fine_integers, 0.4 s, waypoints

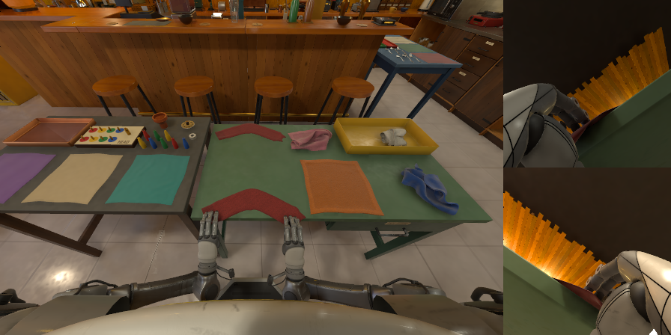R 379 -134 772, 99 0 -11, 11 0 99, 62, tips 12 11 134, 25 89 135, 6 89 136, -11 89 131. L 397 145 775, 99 1 -11, -11 0 -99, 61, tips 12 -12 134, 25 -89 135, 7 -90 135, -11 -89 131. Base. Head 0 50. Camera 128 6 1416, 64 0 -77, 0 -100 0
37871,-13372,77188,12876,12888,11579,6216,1207,1094,13414,2480,8931,13526,602,8929,13564,-1111,8904,13143,39715,14531,77493,-12893,12830,-11516,6095,1228,-1221,13413,2501,-8872,13547,656,-9001,13545,-1144,-8927,13139,0,0,0,-16,8715

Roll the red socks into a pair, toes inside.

37628,-13354,77728,12761,12794,11641,4895,1347,1739,13413,2481,8200,13532,602,8149,13573,-1108,8170,13146,38449,14460,77520,-12762,12734,-11575,4874,1361,-1825,13411,2501,-8280,13549,655,-8266,13556,-1143,-8196,13146,5,3,1,-11,8715
